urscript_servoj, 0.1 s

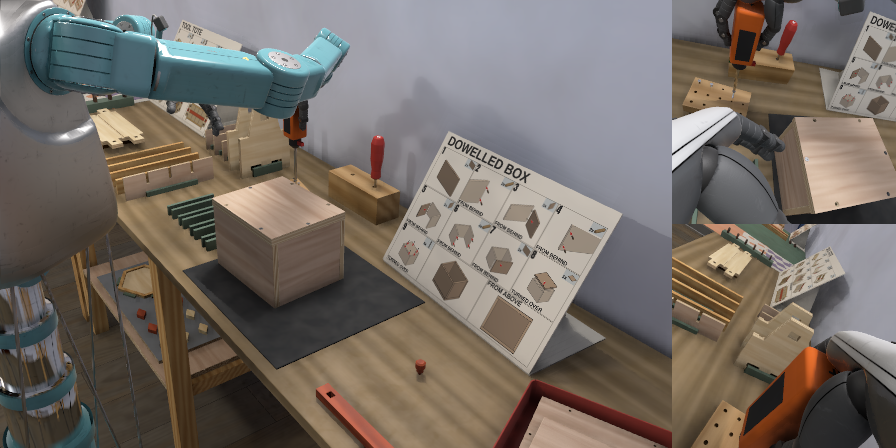R joints 71 37 -63 53 99 -62 -38, 606 -260 222, -6 14 -99, 71 71 6, 34, tips 1 22 122, 21 68 124, 6 73 127. L joints 70 9 -75 90 81 -59 79, 372 -163 287, -62 -58 -52, -78 37 51, 96, tips 16 13 123, 21 -104 125, 4 -106 126. Torso joints 459. Base. Camera -672 -934 739, 80 35 -48, 41 -91 1
servoj([1.2351, 0.6524, -1.1019, 0.9323, 1.7276, -1.0753, -0.6675]) # right
rq_move(165) # right
set_thumb([0.001, 0.022, 0.122]) # right
set_index([0.021, 0.068, 0.124]) # right
set_middle([0.006, 0.073, 0.127]) # right
servoj([1.2265, 0.1571, -1.3038, 1.5695, 1.4152, -1.0366, 1.3779]) # left
rq_move(0) # left
set_thumb([0.016, 0.013, 0.123]) # left
set_index([0.021, -0.104, 0.125]) # left
set_middle([0.004, -0.106, 0.126]) # left
set_torso([0.459])
set_base([0.000, 0.000, 0.0000])

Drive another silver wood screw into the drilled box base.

servoj([1.2364, 0.6541, -1.1021, 0.9358, 1.7268, -1.0760, -0.6646]) # right
rq_move(205) # right
set_thumb([0.011, 0.056, 0.112]) # right
set_index([0.021, 0.052, 0.118]) # right
set_middle([0.005, 0.053, 0.120]) # right
servoj([1.2263, 0.1576, -1.3039, 1.5708, 1.4146, -1.0364, 1.3789]) # left
set_thumb([0.015, 0.013, 0.123]) # left
set_index([0.021, -0.106, 0.125]) # left
set_middle([0.004, -0.107, 0.126]) # left
set_base([0.000, 0.000, 0.0001])
